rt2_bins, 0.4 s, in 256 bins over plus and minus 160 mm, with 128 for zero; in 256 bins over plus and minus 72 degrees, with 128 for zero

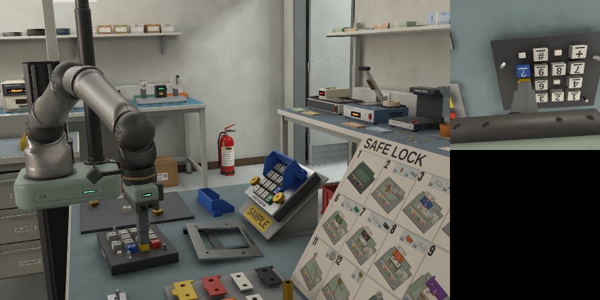R 708 214 49, 1 0 -100, -99 -12 -1, 0. Base. Camera 1634 119 428, -94 28 -21, 29 96 -3

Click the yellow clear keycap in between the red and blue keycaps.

0 125 129 141 128 128 128 255 128 128 128
